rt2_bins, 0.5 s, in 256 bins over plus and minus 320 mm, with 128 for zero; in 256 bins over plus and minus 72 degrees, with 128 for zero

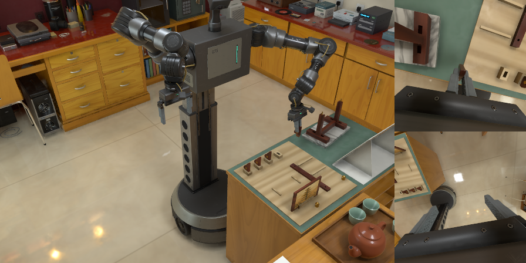R 421 -471 544, 0 0 -100, 0 -100 0, 110. L 396 323 107, 21 1 -98, 6 -100 0, 9. Base. Camera 1447 -1068 1332, -67 45 -59, 58 82 -3

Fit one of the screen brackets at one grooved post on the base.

0 128 128 128 128 128 128 0 128 170 130 128 128 132 254 128 128 128
